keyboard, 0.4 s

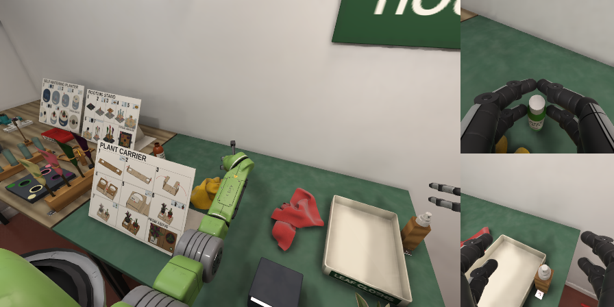R 584 393 386, -4 50 87, 100 0 4, 106, tips 19 -61 147, 18 61 147, -18 61 146, -18 -61 147. L 3 578 765, -12 55 83, 99 0 14, 0, tips 18 6 147, 18 -8 147, -18 -20 147, -18 19 147. Base. Head 26 35. Camera 1530, 0 57 82, 100 0 0

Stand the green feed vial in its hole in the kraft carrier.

L> r2 thumb 0 -1 -2 index 0 2 -2 middle 0 5 -1 ring 0 -5 -1
